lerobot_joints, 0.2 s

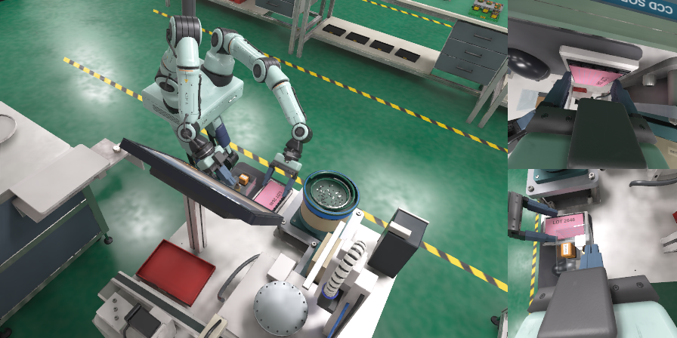R joints -19 24 -63 128 -66 -40 35, 400 -376 112, 73 3 -68, 5 -100 0, 1. L joints -27 82 -8 38 38 51 93, 517 -254 40, 0 -71 -71, 100 0 0, 76. Torso joints 333. Camera 847 -1011 1042, -33 58 -74, 83 55 6
{"right_j1.pos": -18.7, "right_j2.pos": 23.6, "right_j3.pos": -63.1, "right_j4.pos": 127.8, "right_j5.pos": -65.9, "right_j6.pos": -39.6, "right_j7.pos": 35.3, "right_grip.pos": 1, "left_j1.pos": -27.0, "left_j2.pos": 81.8, "left_j3.pos": -7.9, "left_j4.pos": 37.9, "left_j5.pos": 37.5, "left_j6.pos": 51.4, "left_j7.pos": 92.6, "left_grip.pos": 80, "t1.pos": 332.5}

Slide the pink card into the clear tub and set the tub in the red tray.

{"right_j1.pos": -18.7, "right_j2.pos": 23.5, "right_j3.pos": -63.1, "right_j4.pos": 127.9, "right_j5.pos": -65.9, "right_j6.pos": -39.7, "right_j7.pos": 35.3, "right_grip.pos": 0, "left_j1.pos": -27.1, "left_j2.pos": 80.3, "left_j3.pos": -7.6, "left_j4.pos": 39.9, "left_j5.pos": 37.6, "left_j6.pos": 50.5, "left_j7.pos": 91.5, "left_grip.pos": 78, "t1.pos": 332.5}
